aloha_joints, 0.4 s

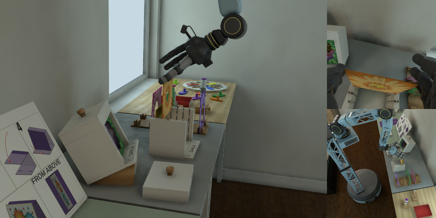R joints 41 65 4 131 -14 -68 71, 575 -307 293, 75 -28 -60, -24 -96 14, 131, tips 0 -84 176, 30 70 180, 0 70 180, -30 87 176. Torso joints 854. Camera 766 1013 533, -13 -95 -27, -99 13 4
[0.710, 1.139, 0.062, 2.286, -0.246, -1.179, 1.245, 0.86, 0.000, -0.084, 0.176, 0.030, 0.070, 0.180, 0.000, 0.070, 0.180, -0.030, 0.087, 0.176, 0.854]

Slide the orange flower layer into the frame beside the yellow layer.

[0.711, 1.254, 0.060, 2.207, -0.249, -1.213, 1.232, 0.76, 0.000, -0.071, 0.179, 0.030, 0.070, 0.180, 0.000, 0.071, 0.180, -0.030, 0.065, 0.181, 0.854]
